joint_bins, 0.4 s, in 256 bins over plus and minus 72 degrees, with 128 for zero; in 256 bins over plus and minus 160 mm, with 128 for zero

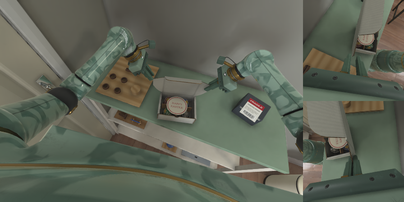R joints 49 26 -48 68 105 -96 -42, 517 -145 148, -4 50 -86, 100 9 1, 2. L joints 36 23 -30 88 96 -109 -17, 487 126 186, 5 -51 -86, -99 -11 0, 15. Torso joints 484. Base. Head 15 60. Camera 91 17 665, 48 13 -87, 26 -97 0

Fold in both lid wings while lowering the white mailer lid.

128 128 128 128 128 128 128 9 125 121 127 121 117 137 120 36 128 128 128 128 128 128
